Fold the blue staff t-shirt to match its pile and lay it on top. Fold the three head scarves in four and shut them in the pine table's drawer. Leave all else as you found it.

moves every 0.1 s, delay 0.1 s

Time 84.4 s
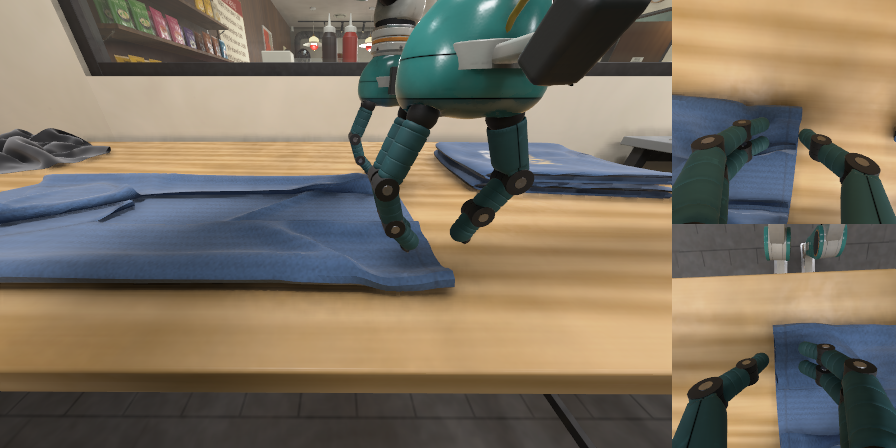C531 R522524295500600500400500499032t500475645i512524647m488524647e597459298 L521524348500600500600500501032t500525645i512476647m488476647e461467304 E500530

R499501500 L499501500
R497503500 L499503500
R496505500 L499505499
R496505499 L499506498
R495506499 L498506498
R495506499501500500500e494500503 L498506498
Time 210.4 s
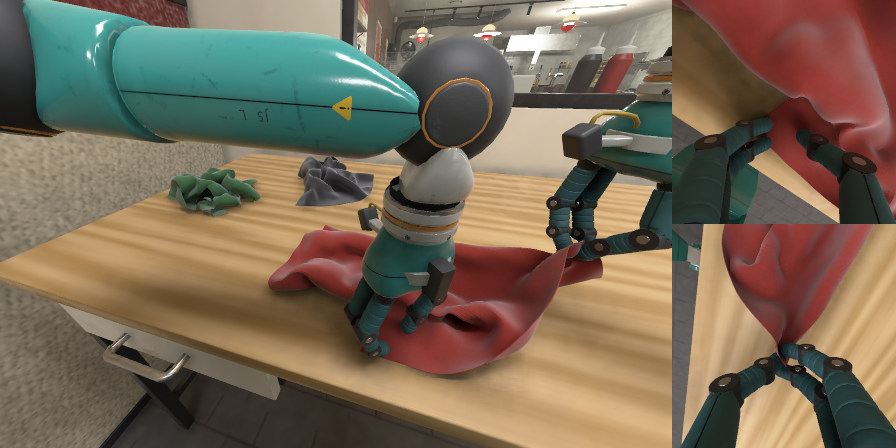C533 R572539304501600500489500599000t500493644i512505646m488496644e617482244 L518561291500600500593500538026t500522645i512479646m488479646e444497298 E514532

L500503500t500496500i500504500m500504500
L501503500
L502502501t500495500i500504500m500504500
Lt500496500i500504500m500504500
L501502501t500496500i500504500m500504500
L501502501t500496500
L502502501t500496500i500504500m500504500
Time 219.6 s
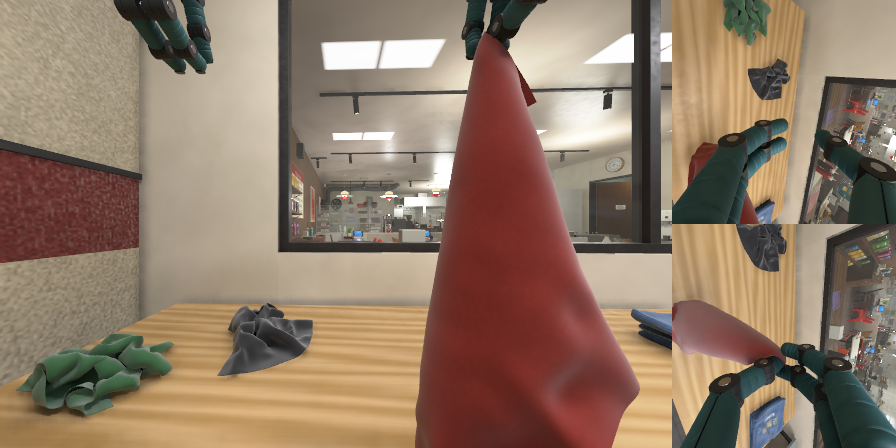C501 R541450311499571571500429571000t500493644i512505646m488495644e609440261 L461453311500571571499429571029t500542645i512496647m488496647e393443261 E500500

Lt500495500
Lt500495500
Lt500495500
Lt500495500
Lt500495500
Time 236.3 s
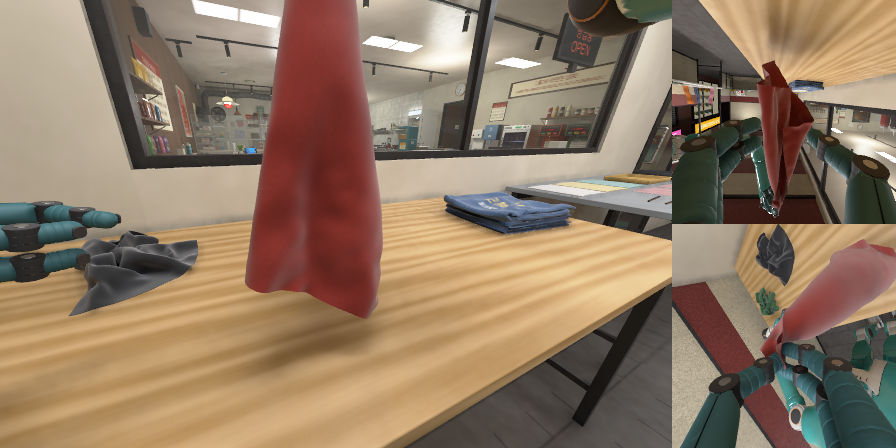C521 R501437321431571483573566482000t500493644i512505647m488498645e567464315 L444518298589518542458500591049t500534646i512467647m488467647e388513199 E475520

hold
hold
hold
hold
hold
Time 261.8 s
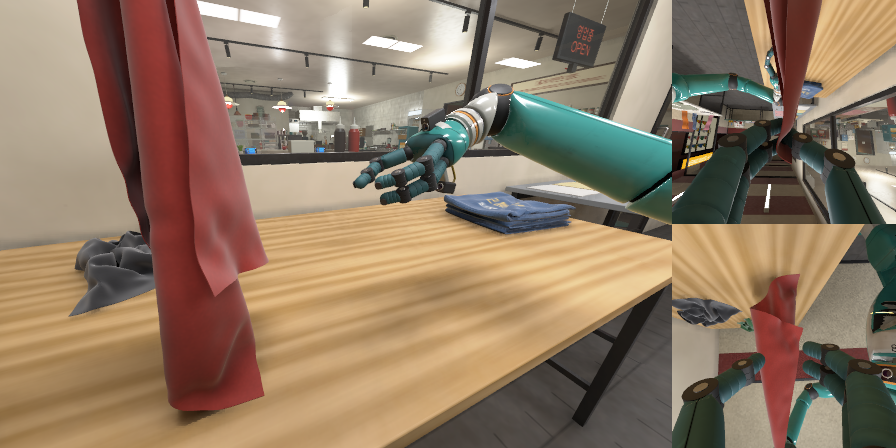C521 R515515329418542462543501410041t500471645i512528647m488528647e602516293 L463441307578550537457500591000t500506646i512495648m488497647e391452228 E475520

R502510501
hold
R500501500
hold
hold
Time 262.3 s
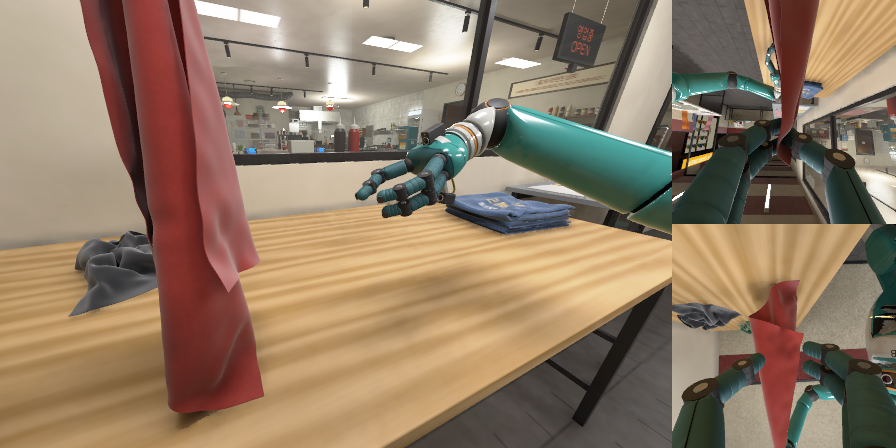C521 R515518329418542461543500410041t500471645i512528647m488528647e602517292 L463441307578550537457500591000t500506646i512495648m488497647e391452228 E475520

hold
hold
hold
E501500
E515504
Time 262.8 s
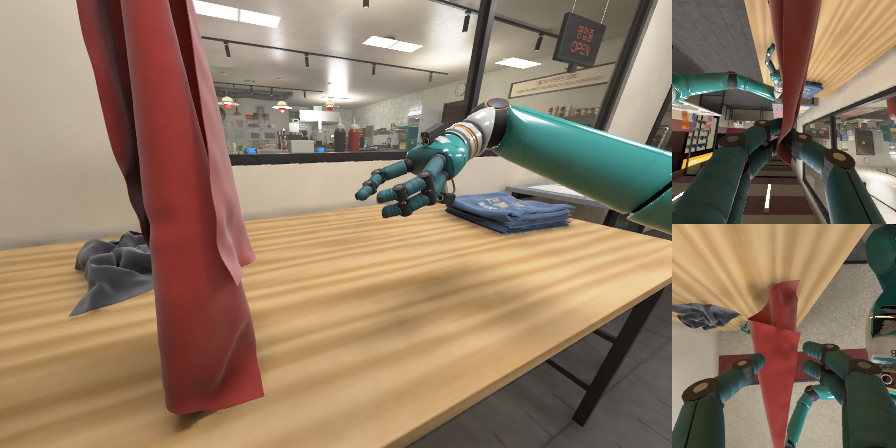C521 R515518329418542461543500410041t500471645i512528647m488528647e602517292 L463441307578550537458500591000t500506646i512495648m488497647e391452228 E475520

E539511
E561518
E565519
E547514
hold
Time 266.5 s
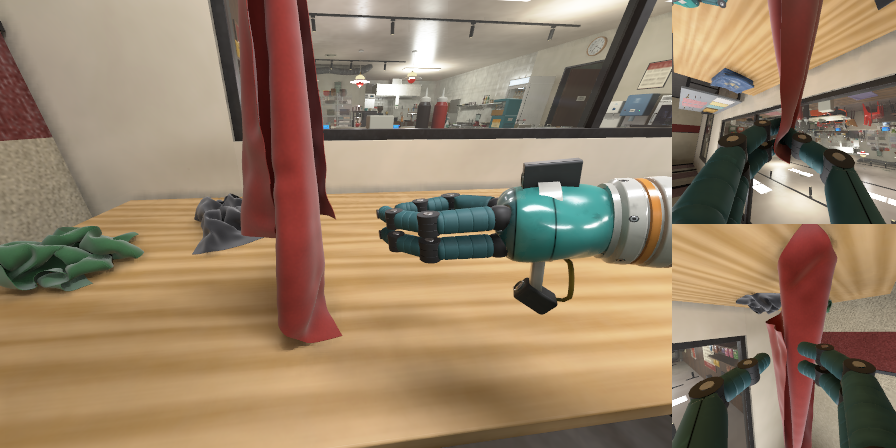C526 R520525309419521554445500417029t500476645i512523647m488523647e607542222 L486439322557550564426499567000t500506646i512495648m488497647e392434249 E492525

hold
hold
hold
hold
hold
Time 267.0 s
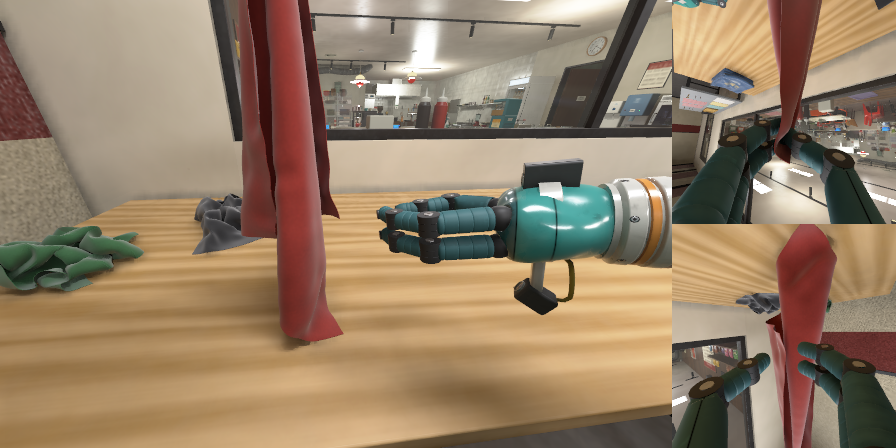C526 R520525309419521554445500417029t500476645i512523647m488523647e607542222 L486439322558550564426499567000t500506646i512495648m488497647e392434249 E492525

hold
hold
hold
hold
hold
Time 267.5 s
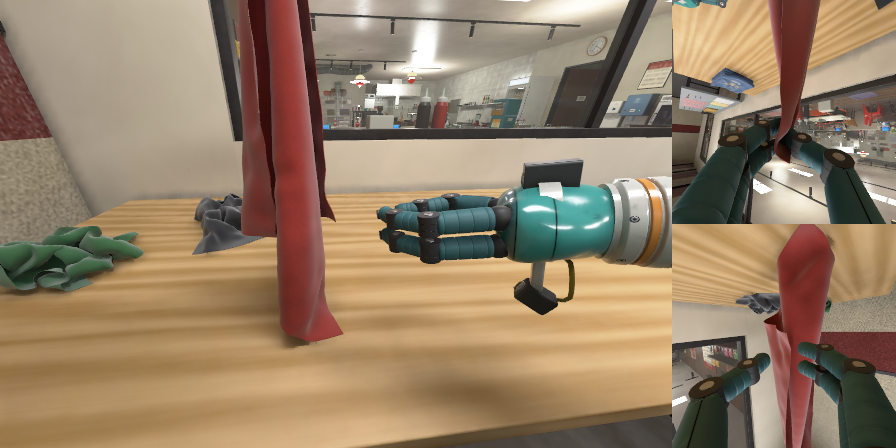C526 R520525309419521554445500417029t500476645i512523647m488523647e607542222 L486439322558550564426499567000t500506646i512495648m488497647e392434249 E492525

hold
hold
hold
hold
hold
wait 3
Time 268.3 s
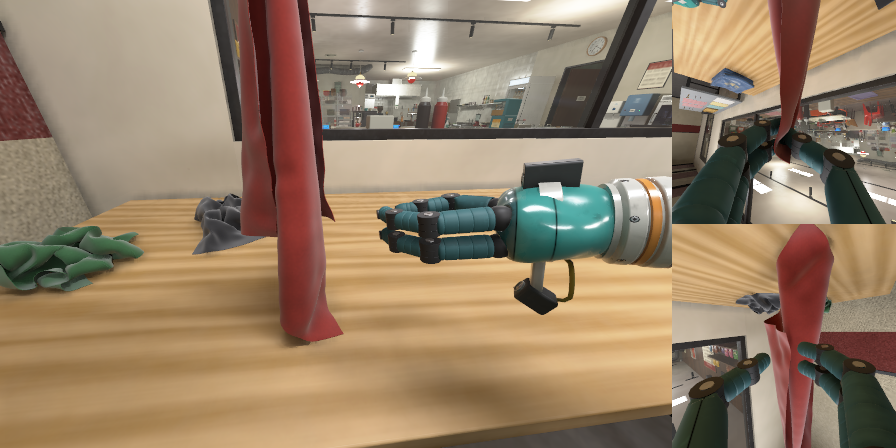C526 R520525309419521554445500417029t500476645i512523647m488523647e607542222 L486439322558550564426499567000t500506646i512495648m488497647e392434249 E492525

hold
hold
hold
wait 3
R497500501t500501500i500499500m500498500
R494500502500501500500t500502500i500498500
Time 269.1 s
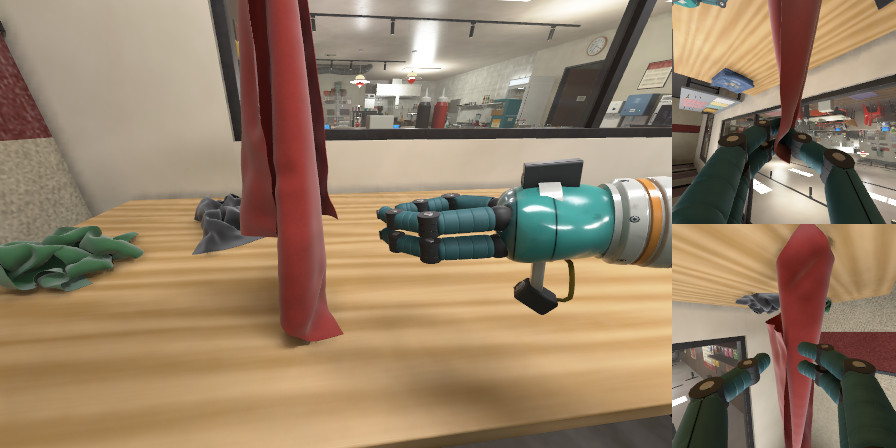C526 R519525310419521554445500417029t500476645i512523647m488523647e607542222 L486439322558550564426499567000t500506646i512495648m488497647e392434249 E492525

R490500504t500507498i500494498m500494498
R486499506500502500500t500502500i500498500m500498500
R485500508t500507498i500494498m500494498
R485500508500501500500t500501500i500500501m500499500
R486500509500502500500t500498501i500501501m500502501e481507508
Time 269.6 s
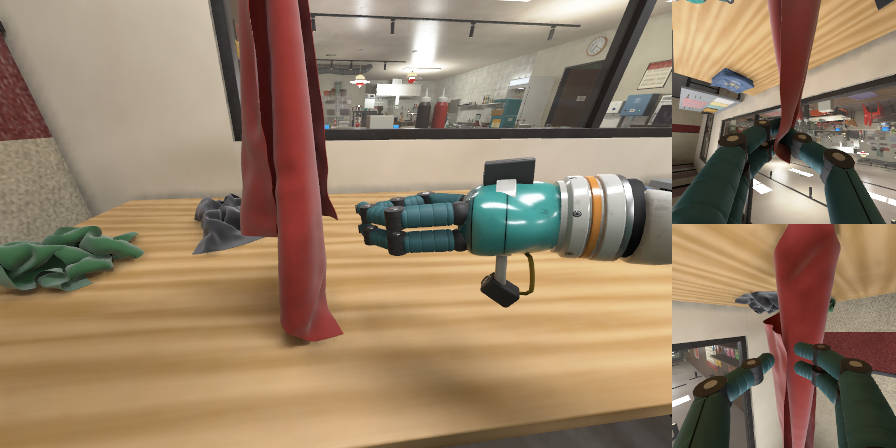C526 R513525313420521556443500418018t500482644i512518645m488517645e601545225 L486439322557550564426499567000t500506646i512495648m488497647e392434249 E492525

R486501509500502500500e479507508
R486500510500502500500
R487500511500502500500
R488500511500502500500
R488500511500503500500
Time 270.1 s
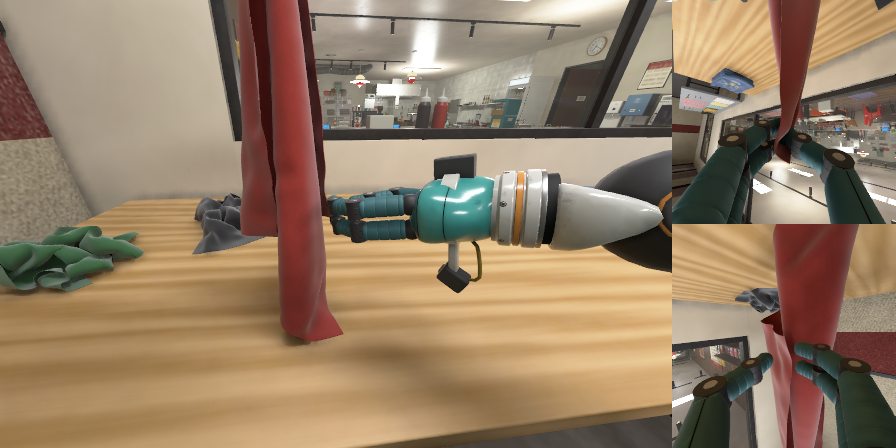C526 R504525319422521559440500420023t500479645i512519647m488520647e590548232 L486439322558550564426499567000t500506646i512495648m488497647e392434249 E492525

R489501512500503500500
R490501513500503500500
R493500511
R495500507500501500500
hold
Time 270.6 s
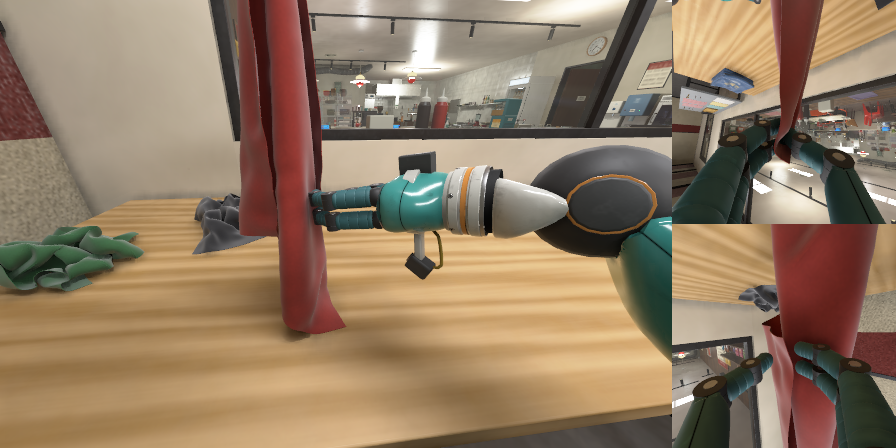C526 R500525324424521562437500423023t500479645i512519647m488520647e584549235 L486439322558550564426499567000t500506646i512495648m488497647e392434249 E492525

hold
hold
hold
hold
hold
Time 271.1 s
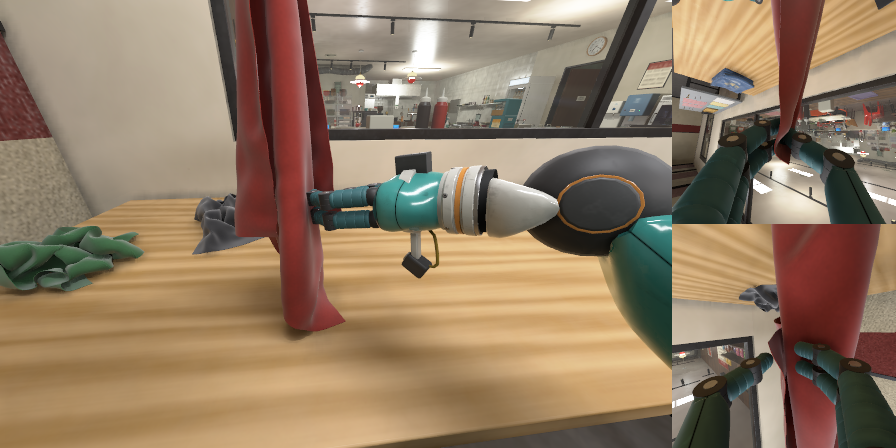C526 R499525325425521562436500423023t500479645i512519647m488520647e583549236 L486439322558550564426499567000t500506646i512495648m488497647e392434249 E492525

hold
hold
hold
hold
hold
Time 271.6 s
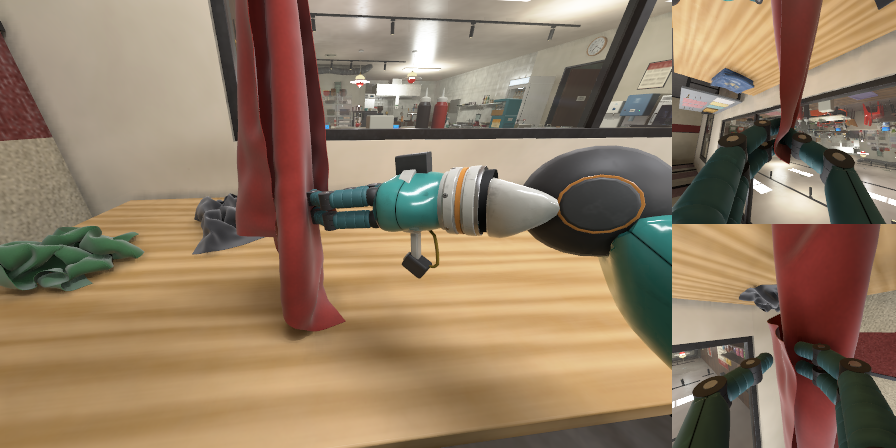C526 R499525325425521562436500423023t500479645i512519647m488520647e583549236 L486439322558550564426499567000t500506646i512495648m488497647e392434249 E492525

hold
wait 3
R500500502500501500500
R499500504500502500500
R498500506500502500500e490502501
R497500507500502500500
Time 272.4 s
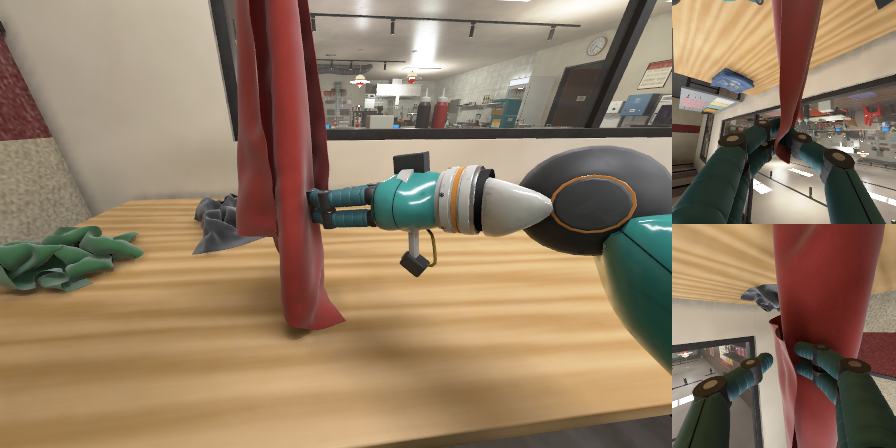C526 R499525326426521564435500424023t500479645i512519647m488520647e582549236 L486439322558550564426499567000t500506646i512495648m488497647e392434249 E492525

R497500508500502500500
R497499508500503500500
R498499507501503500500
R498500507500502500500
R498501506500502500500
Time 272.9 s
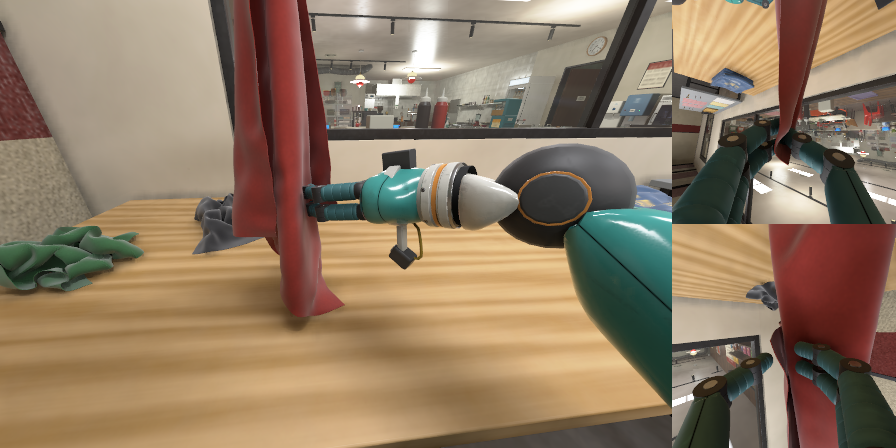C526 R498525330429521567432500427023t500479645i512519647m488520647e577549237 L486439322558550564426499567000t500506646i512495648m488497647e392434249 E492525

R498500505
R499500502500501500500
hold
hold
hold
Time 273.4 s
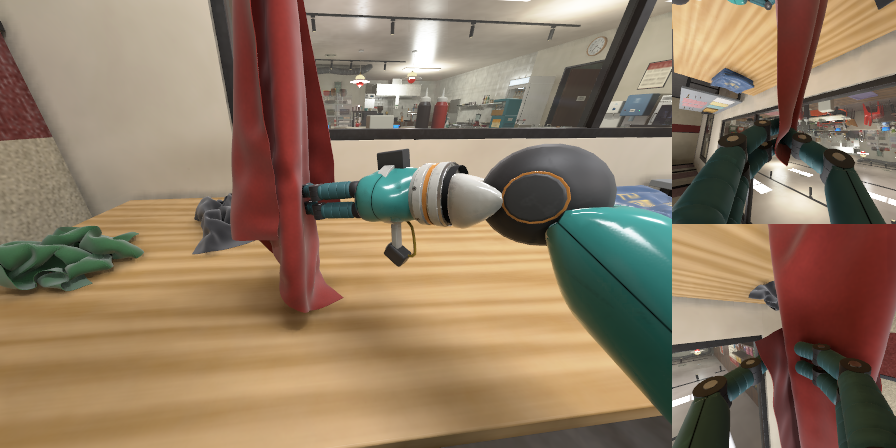C526 R497525332430521568430500428023t500479645i512519647m488520647e575550238 L486439322558550564426499567000t500506646i512495648m488497647e392434249 E492525

hold
hold
hold
hold
hold
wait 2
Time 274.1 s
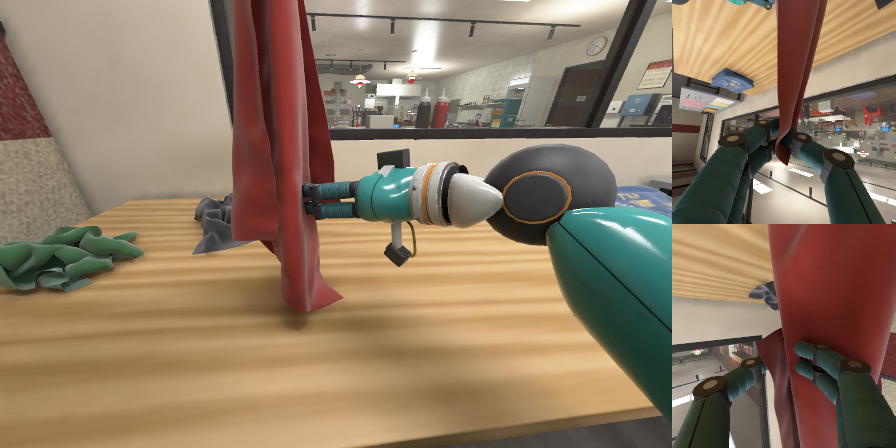C526 R497525332430521568430500428023t500479645i512519647m488520647e575550238 L486439322558550564426499567000t500506646i512495648m488497647e392434249 E492525

hold
hold
R500500501t500504500i500495500m500495500
R499500502
R499500502500499500500t500504500i500495500m500495500
R499500501t500504500i500495500m500495500
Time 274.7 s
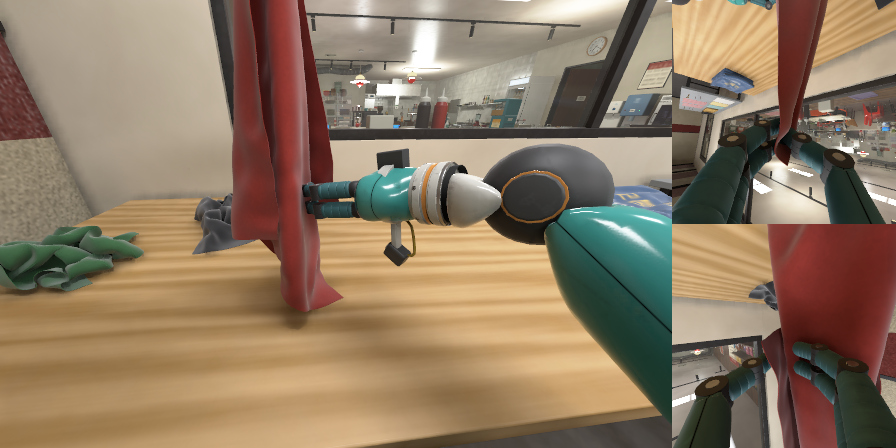C526 R497525332430521568430500428018t500482645i512516647m488517647e575549238 L486439322558550564426499567000t500506646i512495648m488497647e392434249 E492525

Rt500504500i500495500m500495500
Rt500504500i500495500m500495500
Rt500504500i500495500m500495500
Rt500504500i500495500m500495500
Rt500504500i500495500m500494500
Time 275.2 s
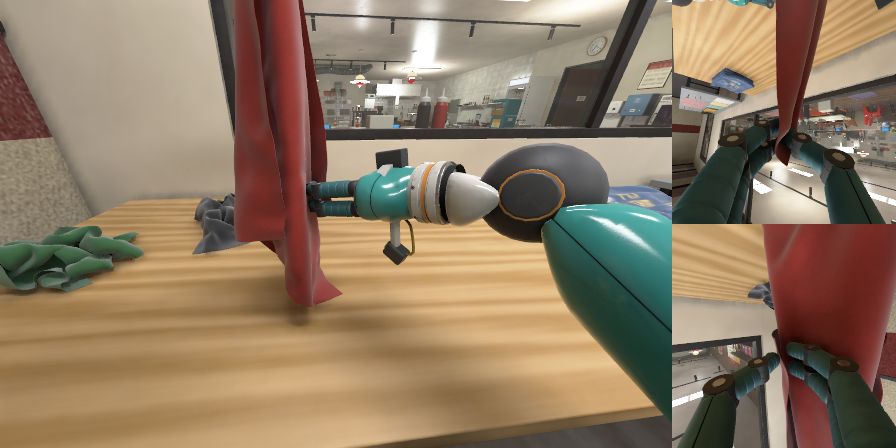C526 R497525332429521568431500428005t500488645i512510647m488510647e575549239 L486439322558550564426499567000t500506646i512495648m488497647e392434249 E492525

Rt500504501i500494500m500494500
Rt500504501i500494500m500494500
Rt500506499i500494499m500494499
Rt500504498i500496498m500496498
Rt500511495i500491495m500490495
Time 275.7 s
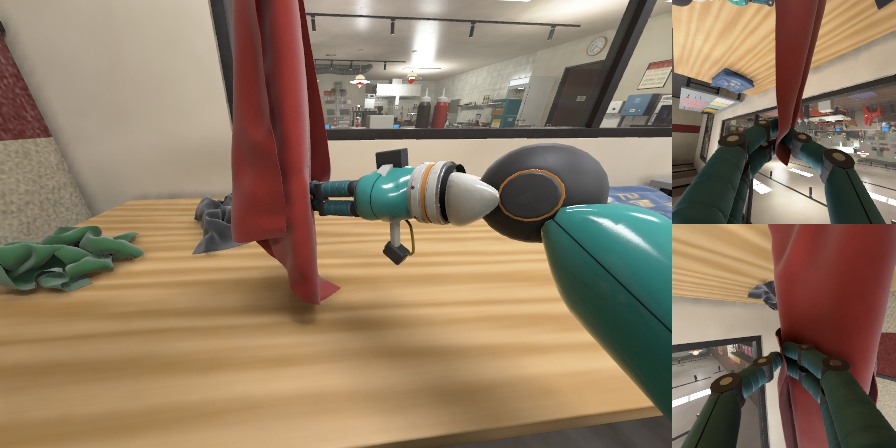C526 R497525332429521568431500428000t500490647i512505648m488506649e575549239 L486439322558550564426499567000t500506646i512495648m488497647e392434249 E492525

Rt500517492i500486493m500485493
Rt500521490i500483492m500482492
Rt500518490
Rm500486493
hold
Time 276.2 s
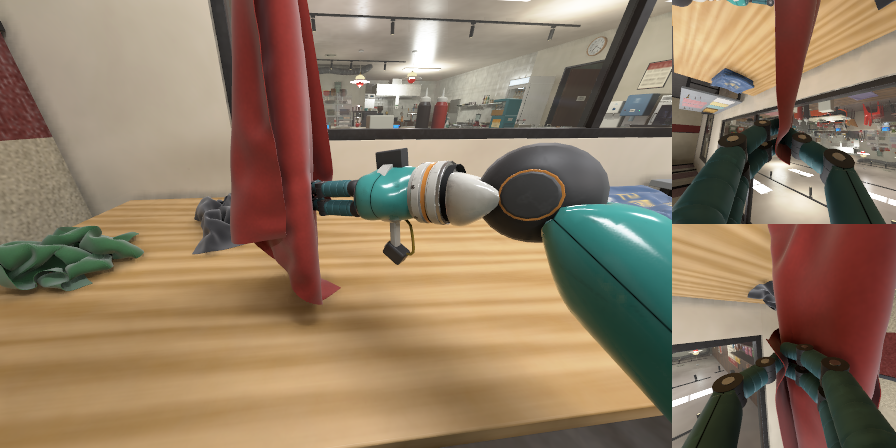C526 R497525332429521568431500428000t500494645i512504647m488502647e575549239 L486439322557551564426499567000t500506646i512495648m488497647e392434249 E492525

Rt500517491
hold
hold
hold
hold
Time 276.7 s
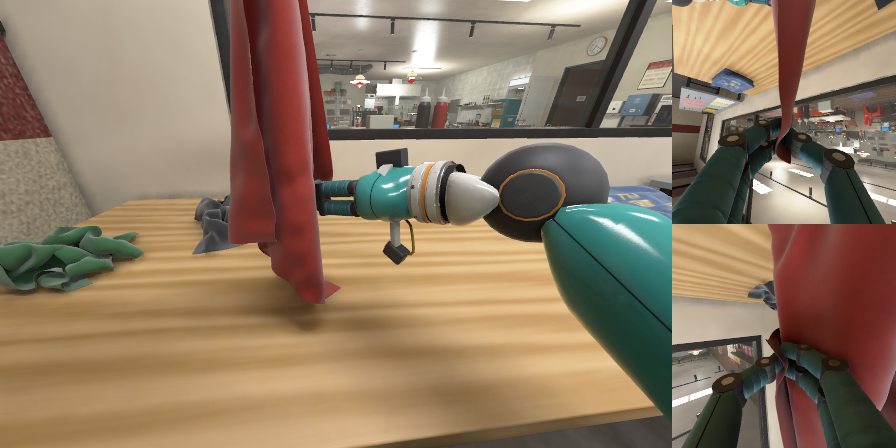C526 R497525332429521568431500428000t500494645i512503647m488502647e575549239 L486439322558551564426499567000t500506646i512495648m488497647e392434249 E492525

hold
hold
hold
hold
hold
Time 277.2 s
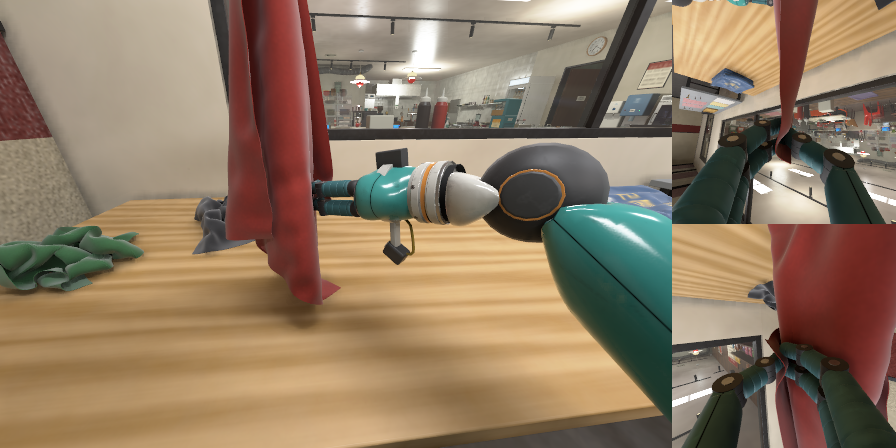C526 R497525332429521568431500428000t500494645i512503647m488502647e575549239 L486439322558551564426499567000t500506646i512495648m488497647e392434249 E492525

hold
hold
hold
hold
hold
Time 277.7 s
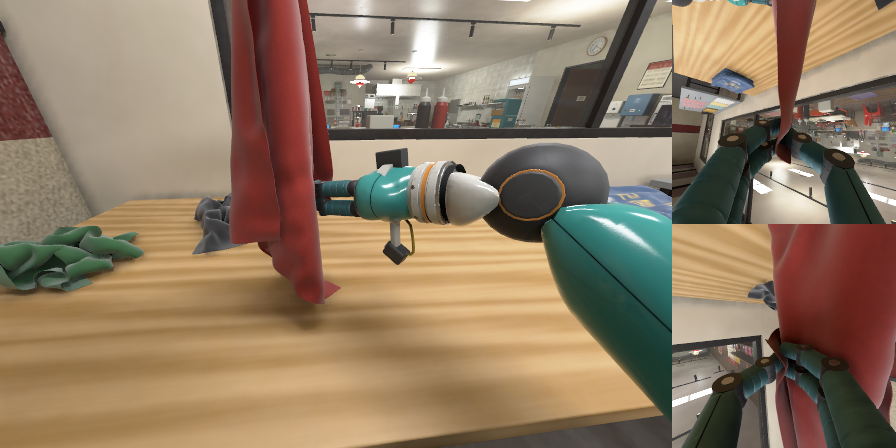C526 R497525332429521568431500428000t500494645i512503647m488502647e575549239 L486439322558551564426499567000t500506646i512495648m488497647e392434249 E492525

hold
hold
hold
hold
hold
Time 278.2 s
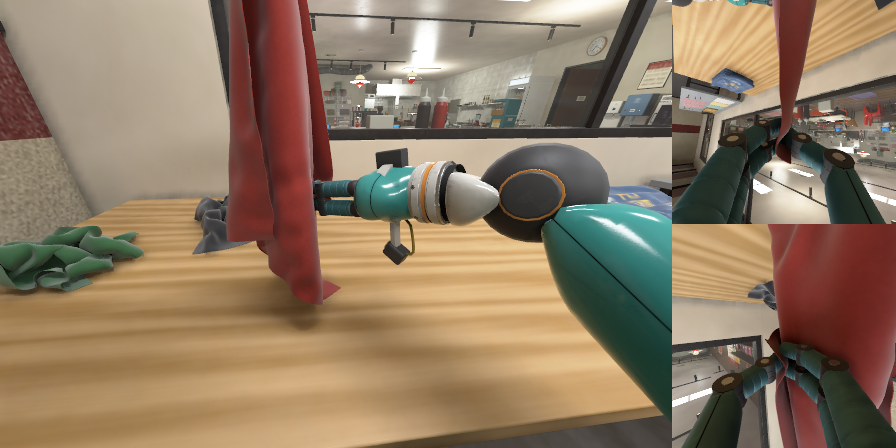C526 R497525332429521568431500428000t500494645i512503647m488502647e575549239 L486439322558551564426499567000t500506646i512495648m488497647e392434249 E492525

hold
hold
hold
hold
hold
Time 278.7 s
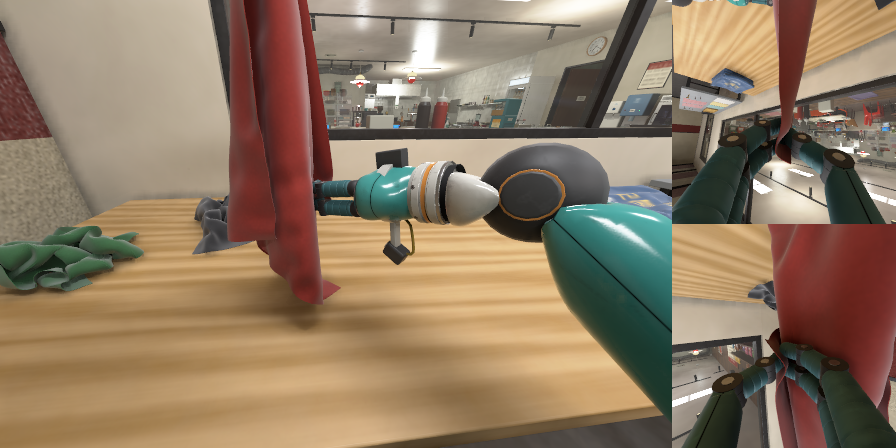C526 R497525332429521568431500428000t500494645i512503647m488502647e575549239 L486439322558551564426499567000t500506646i512495648m488497647e392434249 E492525

hold
hold
hold
R502495499499500499500 L496498499500501499500
R506490498498500498500 L491495497500502499500
R510482496498500497500e502496509 L483492495500503500500
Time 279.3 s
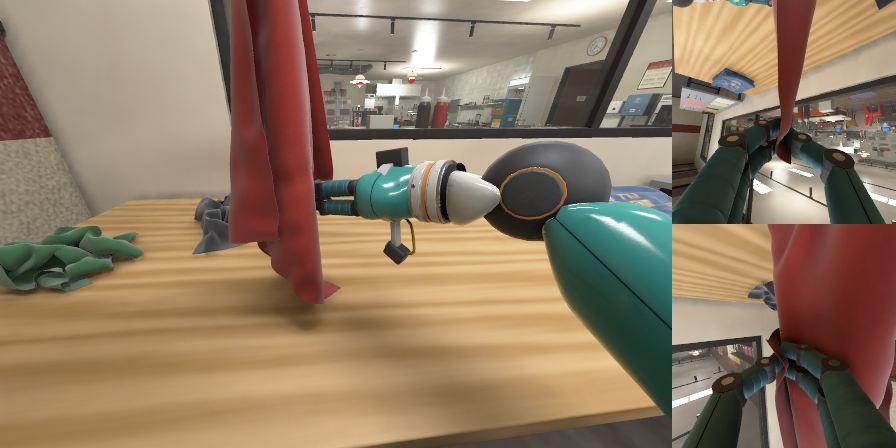C526 R497524332429522567431500428000t500494645i512503647m488502647e575549239 L486439322558550564426500567000t500506646i512495648m488497647e391434249 E492525

R513476495497500497500 L478492493500505500500
R515474494496500496500 L477493492500506500500
R516474494495500496500 L477495493500506500500
R516474493496500496500 L479497493500506500500
R516475493496500495500e507487522 L480500493501505500500
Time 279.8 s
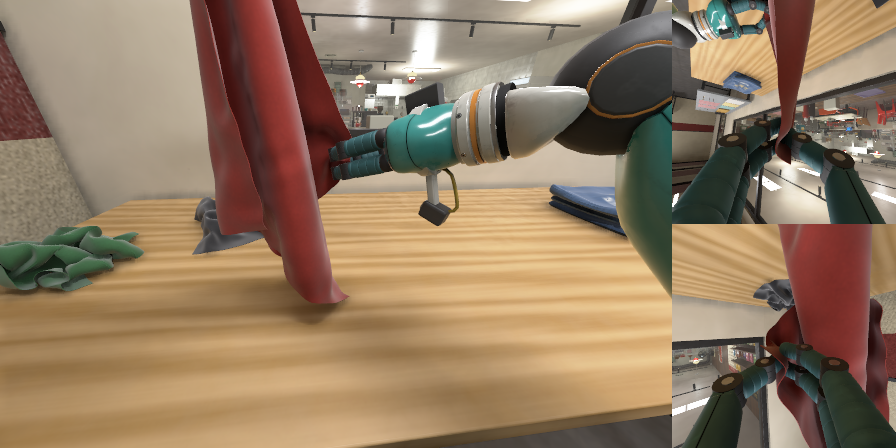C526 R506511329431531566431500428000t500494645i512503647m488502647e580544250 L474435317565550558433500575000t500506646i512495648m488497647e383439241 E492525

R518475493496500495500e507485523 L480502493502505501500
R519476493496500496500e510484523 L481505492503506502500
R519478493496500496500e511482522 L482508492503506503500
R519478493496500495500e511480523 L483510492503506503500
R519476493496500495500e510478523 L484511492503506502500
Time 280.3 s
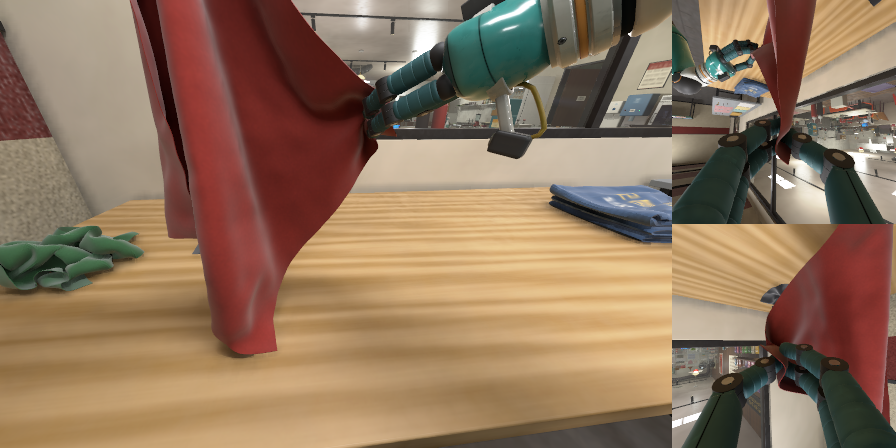C526 R515499325434541563431500428000t500494645i512503647m488502647e584537260 L464437314569549553441495581000t500506646i512495648m488497647e378443235 E492525

R519477493495500496500e509477522 L485515493503506502500
R517476492496500496500e513473523 L486515492504506503500
R515475492496500496500e523466522 L486517491504507504500
R514475492496500496500e530459520 L487520491504507504500
R513473491496500496500e532454517 L489521491505507503500
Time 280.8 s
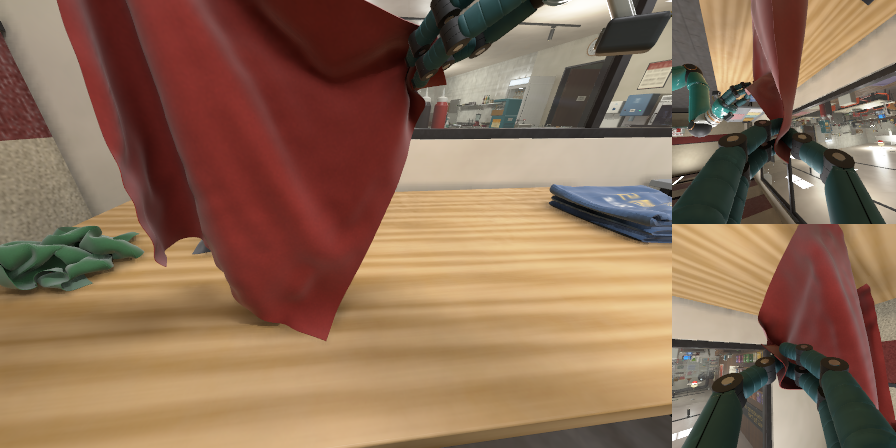C526 R525485321438551560431500428000t500494645i512503647m488502647e592522272 L456445309572549548451487586000t500506646i512495648m488497647e373448227 E492525

R511474491496500496500e531454512 L489526492505508503500
R510474492496499496500e528453508 L490526491506508504500
R509475492496499496500e524455506 L491529491505507504500
R507477492497500497500e518461504 L493528492504506503500
R505482494498500498500e512471502 L495522495503505502500
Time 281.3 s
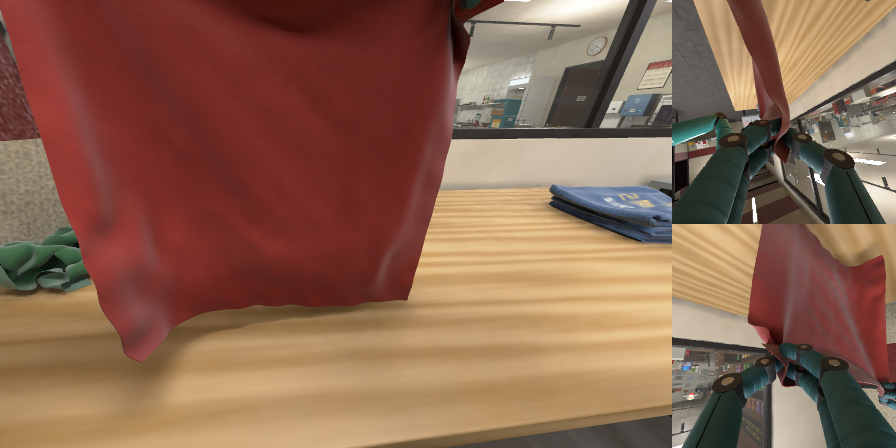C526 R531471316442559556431500428000t500494645i512503647m488502647e608497278 L451459304576550543465475590000t500506646i512496648m488496647e369453218 E492525

R504488496499500499500e508481500 L497514496503503502500
R502494498e504490499
L499501500
R500499500500500500500 L499500500
hold
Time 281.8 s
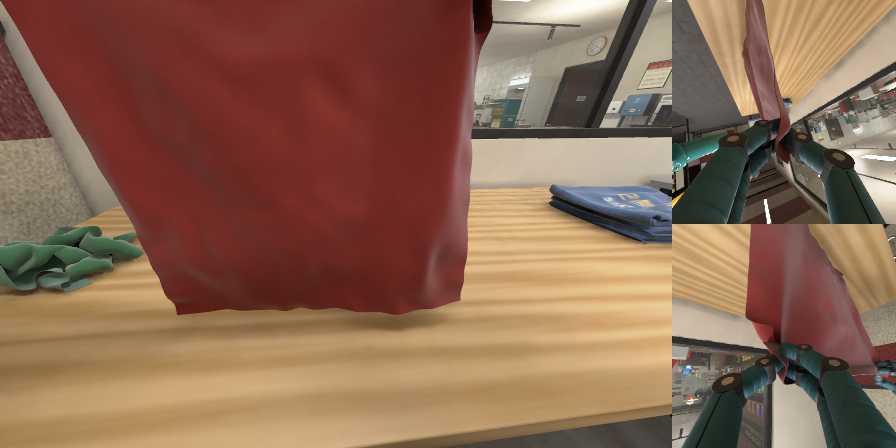C526 R533465314443561555431500428000t500494645i512503647m488502647e612488279 L449465302576550541470470591000t500506646i512496648m488496647e368454215 E492525

hold
hold
hold
B500498500
B499494500
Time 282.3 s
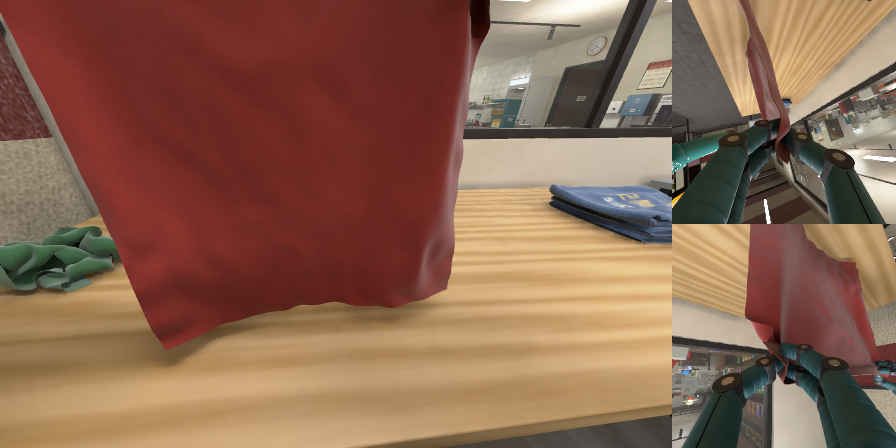C526 R532465314443562555431500428000t500494645i512503647m488502647e612488279 L449465302576550541470470591000t500506646i512496648m488496647e368454215 E492525

B498489500
B497484500
B496480500
B495476500
B495473500
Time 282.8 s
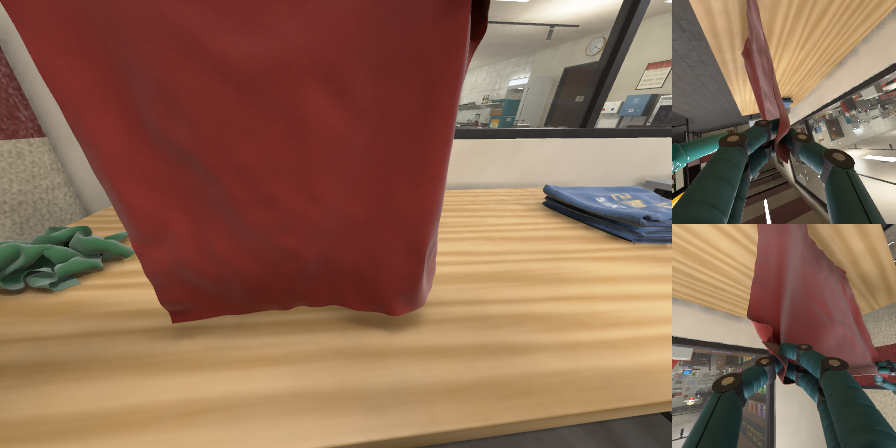C526 R532465314443562555431500428000t500494645i512503647m488502647e612488279 L449465302576550541470470591000t500506646i512496648m488496647e368454215 E492525

B494470500
B494467501
R501500500 B493465501
B493464500
B493464500
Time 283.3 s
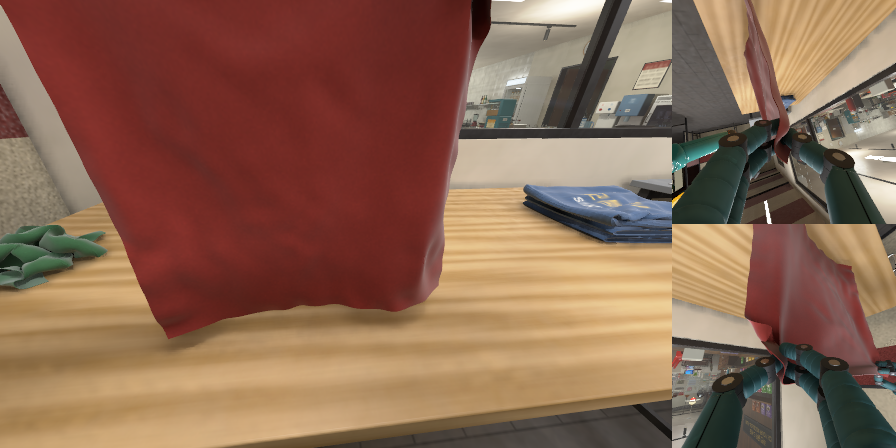C526 R532465314443562555431500428000t500494645i512503647m488502647e612488279 L449465302576550541470470591000t500506646i512496648m488496647e368454215 E492525

B493464500
B493465500
L500500500 B494467500
B494468500
B494471500
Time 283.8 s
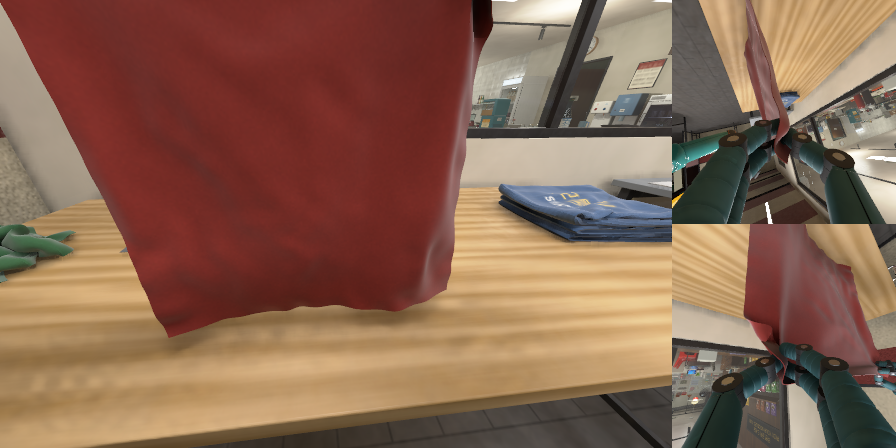C526 R533465314443562555431500428000t500494645i512503647m488502647e612488279 L449465302576550541470470591000t500506646i512496648m488496647e368454215 E492525

B495474501
B496478501
B497482500
B497486500
B498491500
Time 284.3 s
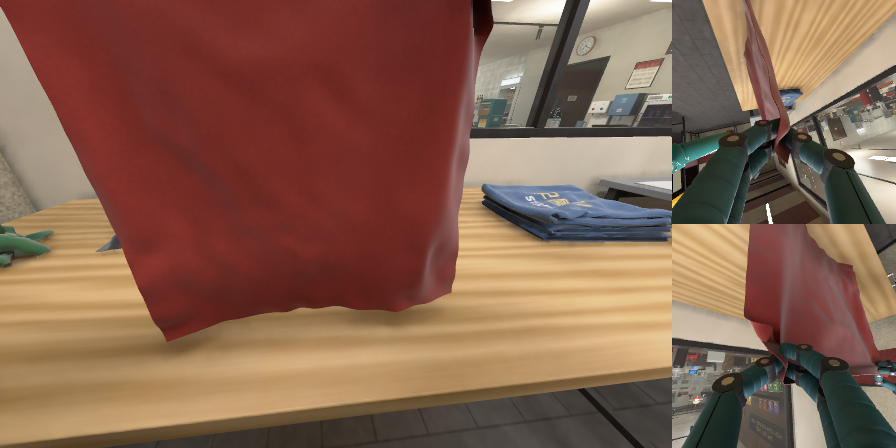C526 R533465314443561555431500428000t500494645i512503647m488502647e612488279 L449465302576550541470470591000t500506646i512496648m488496647e368454215 E492525

B499496500
hold
hold
hold
hold
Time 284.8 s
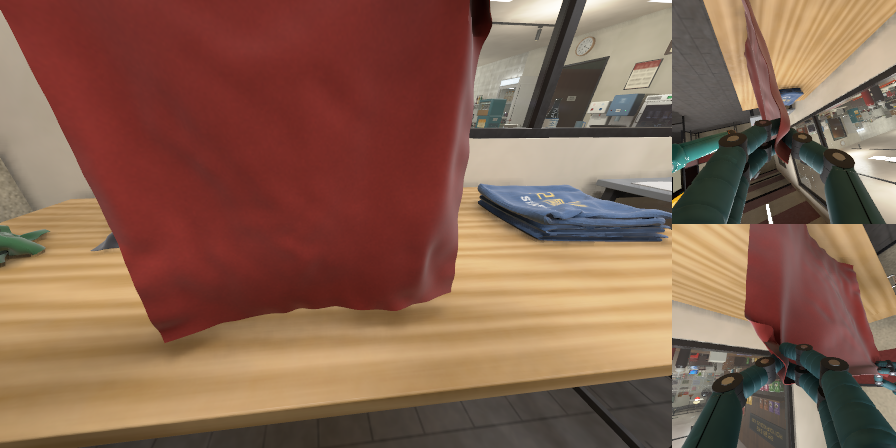C526 R533465314443562555431500428000t500494645i512503647m488502647e612488279 L449466302576550541470470591000t500506646i512496648m488496647e368454215 E492525

hold
R500500500 L500500500
E508511
E523529
E533542
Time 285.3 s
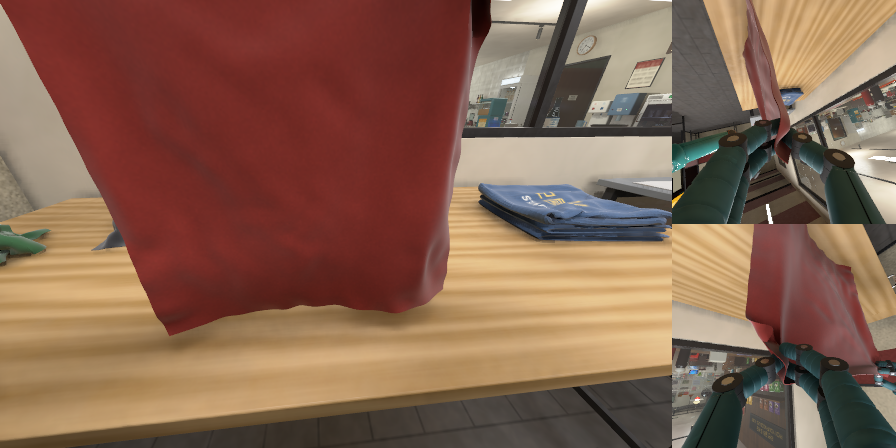C526 R533465314444562555430500428000t500494645i512503647m488502647e612488278 L450465302577550541471470591000t500506646i512496648m488496647e368454216 E492526

E530537
hold
hold
hold
hold
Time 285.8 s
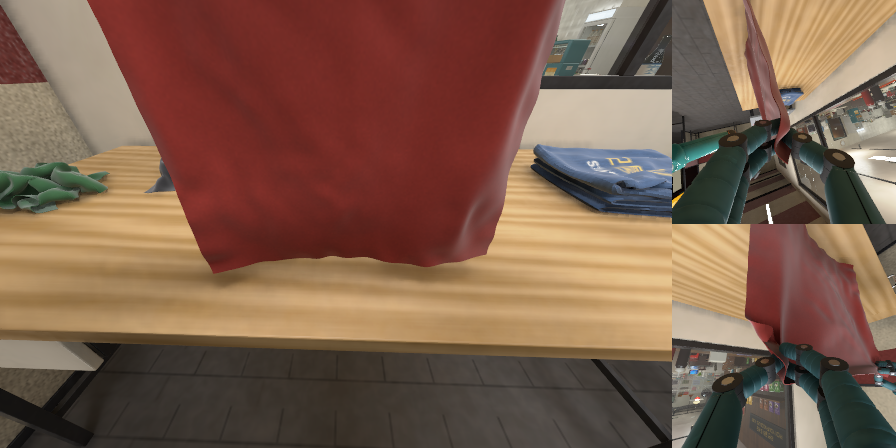C535 R544462310451562562422500438000t500494645i512503647m488502647e618484264 L460462309581550530483470594000t500506646i512496648m488496647e367451234 E500535

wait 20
Lm500515492
hold
hold
hold
hold
R500500498501499499500 L500500498
R500500496502497497500 L500500496
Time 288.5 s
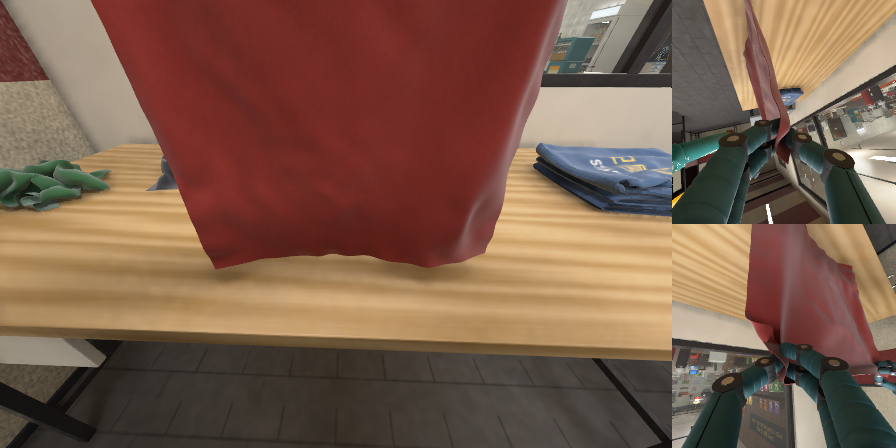C536 R544462310451562562422500438000t500494645i512503647m488502647e618484264 L460462310581550530483470594000t500506646i512496648m488496648e367451235 E500535

R500500493503495495500 L499500494499501500500
R500500491504493494500 L500500492
R500500492504492494500 L500501492
R501500493504492493500 L500500492499500500500
R501501493504492493500 L500500493499501500500
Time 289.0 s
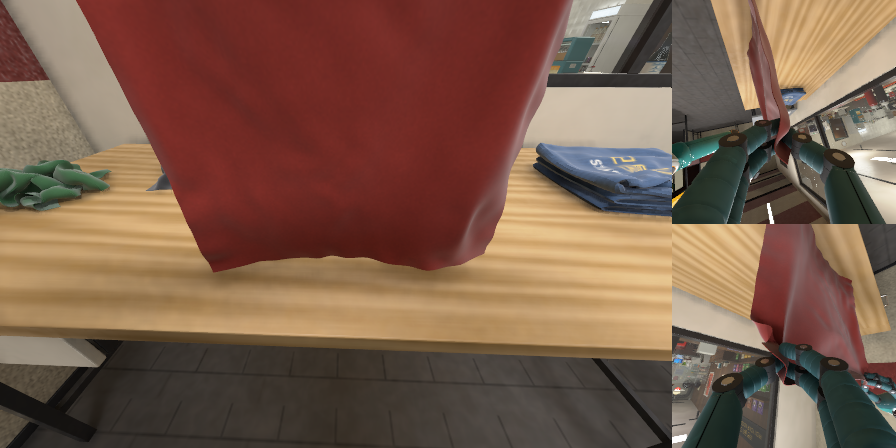C536 R544462306451562561430513430000t500494645i512503647m488502647e619483263 L460462306582550529484472595000t500506646i512496648m488496648e367450232 E500535

R500501494504492493500 L500501494
R500501495504492493500e506494495 L500501496499501499500
R500501495504492493500e511489491 L499501496
R500501496504493494500e508492492 L499501496499500500500
R500501496505493494500 L500501497499501500500
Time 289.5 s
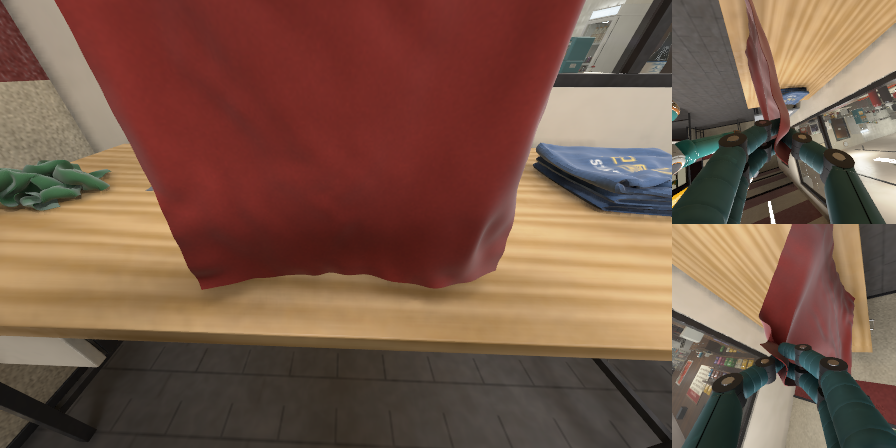C536 R544462303450564558444527422000t500494645i512502647m488502647e622480260 L460463303582550527485473595000t500506646i512496648m488496648e366449230 E500535

R500501497505492493500 L500501498499501500500
R500503499504492493500 L500503498
R500502499504492493500 L500502498499501500500
R500502498504492493500
R500502499504492493500 L500502499
